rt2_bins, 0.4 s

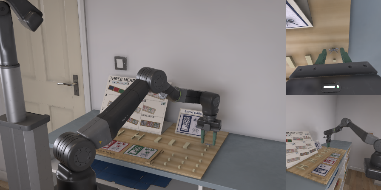R 710 -317 36, 0 0 -100, 1 -100 0, 46. Base. Camera -761 -711 756, 85 44 -30, 46 -89 -2

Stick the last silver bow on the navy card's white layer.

0 128 128 125 128 128 128 148 128 128 128
